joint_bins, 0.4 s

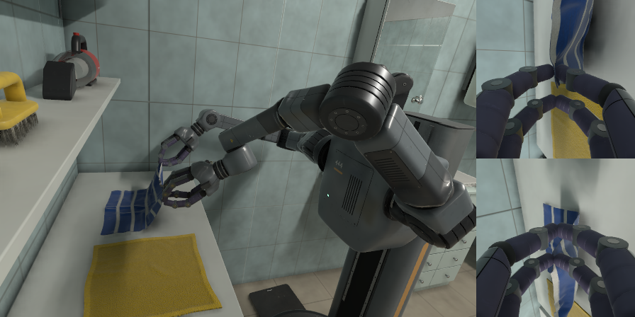R joints -48 70 59 106 -92 56 -6, 615 -521 1001, 73 10 -68, -68 0 -73, 0, tips 22 -4 176, 22 9 177, -22 6 177, -22 -11 178. L joints 133 -3 -119 100 -113 52 -68, 616 -214 1001, 80 -23 -56, -57 1 -82, 0, tips 22 7 177, 22 -11 177, -22 -5 177, -22 7 177. Torso joints 554. Camera 690 588 1445, -32 -88 -35, -95 30 11

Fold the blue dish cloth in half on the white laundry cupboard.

132 106 125 142 114 160 127 0 128 128 128 128 128 128 128 128 128 128 128 128 122 116 132 138 138 144 142 1 128 128 128 128 128 128 128 128 128 128 128 128 128
